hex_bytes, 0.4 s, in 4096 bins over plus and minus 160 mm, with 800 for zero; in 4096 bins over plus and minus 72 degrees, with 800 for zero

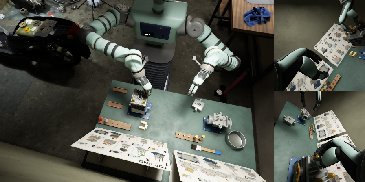R 41 763 395, 0 100 0, 56 1 -83, 6, tips 12 29 104, 20 47 105, 5 47 106. L 264 727 373, -23 90 -37, 46 43 78, 37, tips 12 -14 105, 17 -64 105, 4 -64 106. Base. Camera 969, -1 89 46, 100 1 0

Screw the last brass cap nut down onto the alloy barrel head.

8048098037FD7FFD49FFF8018267F07FA7ED7F88007EC7F28008008008008008008A3800800800800800800800800800800800800
